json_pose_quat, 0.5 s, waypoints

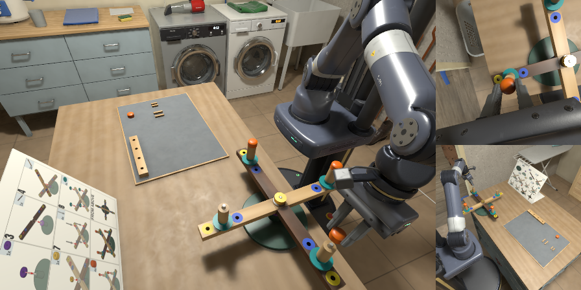R 391 506 210, 24 1 -97, 5 -100 0, 27. Base. Camera 696 637 636, -26 -69 -67, -94 34 2
{"arm": {"position": [0.391, 0.506, 0.210], "rotation": [0.003, -0.992, -0.026, -0.120], "gripper": 0.027}, "base": [0.000, 0.000, 0.000]}

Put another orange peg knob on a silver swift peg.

{"arm": {"position": [0.391, 0.505, 0.182], "gripper": 0.000}}
